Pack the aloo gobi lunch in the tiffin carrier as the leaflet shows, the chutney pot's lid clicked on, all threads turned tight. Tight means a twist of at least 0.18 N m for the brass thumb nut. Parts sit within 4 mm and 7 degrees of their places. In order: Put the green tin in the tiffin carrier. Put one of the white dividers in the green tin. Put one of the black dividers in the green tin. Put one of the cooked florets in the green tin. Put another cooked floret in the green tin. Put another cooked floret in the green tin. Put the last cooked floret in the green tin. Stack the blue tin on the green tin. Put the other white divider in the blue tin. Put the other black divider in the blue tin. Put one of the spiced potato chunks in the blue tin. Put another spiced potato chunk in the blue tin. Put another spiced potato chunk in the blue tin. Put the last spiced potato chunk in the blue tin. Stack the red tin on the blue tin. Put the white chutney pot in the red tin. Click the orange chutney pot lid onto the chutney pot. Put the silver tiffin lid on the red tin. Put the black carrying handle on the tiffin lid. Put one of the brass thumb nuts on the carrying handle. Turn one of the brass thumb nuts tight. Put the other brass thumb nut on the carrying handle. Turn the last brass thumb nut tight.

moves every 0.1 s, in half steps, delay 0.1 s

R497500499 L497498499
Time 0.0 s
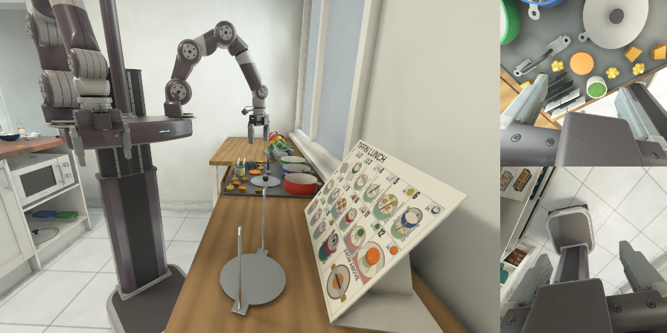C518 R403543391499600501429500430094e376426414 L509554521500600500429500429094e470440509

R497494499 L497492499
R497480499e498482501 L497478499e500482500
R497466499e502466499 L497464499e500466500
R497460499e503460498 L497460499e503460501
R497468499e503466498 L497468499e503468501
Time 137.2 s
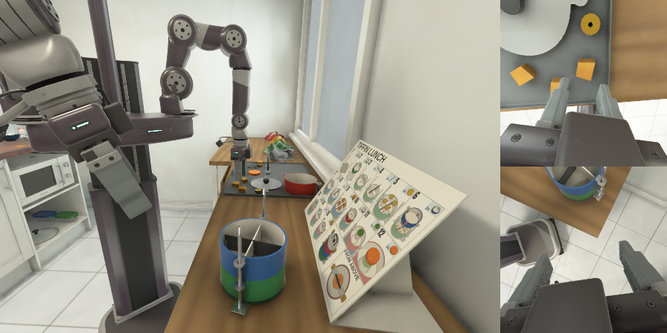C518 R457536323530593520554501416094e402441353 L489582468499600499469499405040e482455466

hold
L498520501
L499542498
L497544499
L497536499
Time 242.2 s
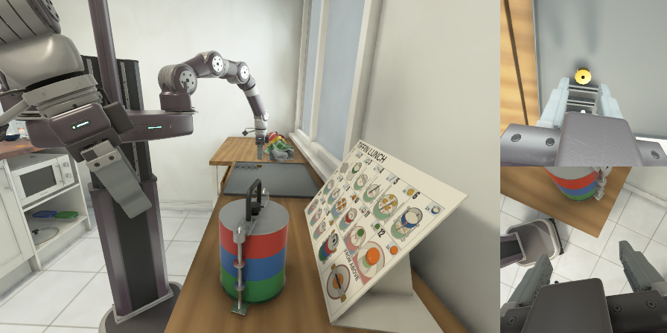C518 R457536324530593520554501416094e402442353 L512584554500600499492499400040e483475516

L499498498
hold
hold
R509498530500490500500 L497520499
R518500558500482500500 L496542498
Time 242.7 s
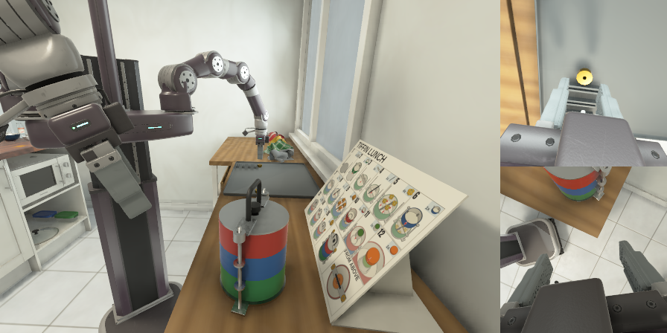C518 R457536324530593521555501416094e402442353 L512584554500600500492500400040e483475516

R520500561500482500500 L497546499
R514498546500486500500 L499538498
R506498523 L499528498
R498500504502498499500 L496518498
R496500498 L496506498
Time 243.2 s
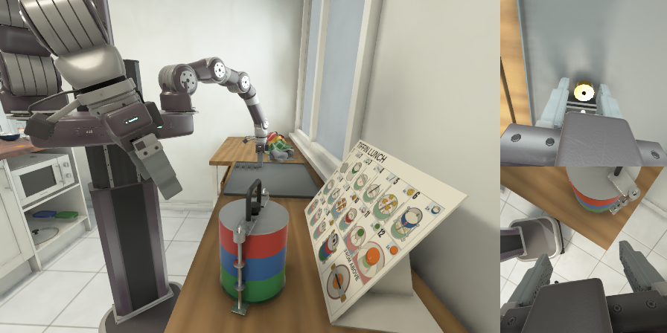C518 R462536336527593524564501423094e405440358 L512595554500600500492500400040e484484517

L496500498500500500460
hold
hold
L500498500
L500494500
L499464496502498499500
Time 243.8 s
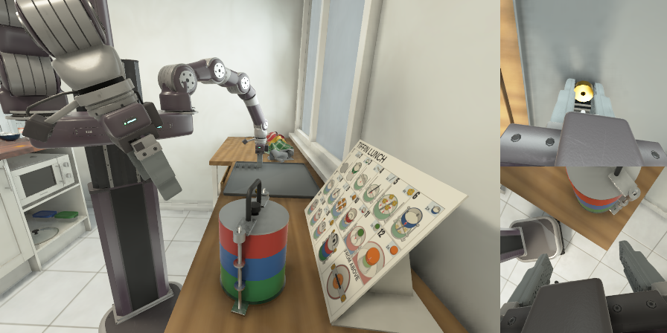C518 R462536336527593524564501424094e405440358 L512596553500600499492499400025e484486517

L498430487502496499500
L495414465500488500500
L496414440498478501500
L495430418497470502500
L497450403498464501500
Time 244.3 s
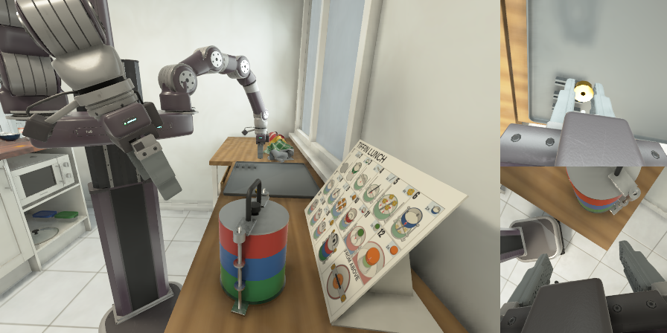C518 R462536336527593524564501424094e405440358 L512579546501600501502501400025e484467512

L497464396498462501500
L496470391498460501500
L495472390497460499500
L494470391497460499500
L495470392497460499500
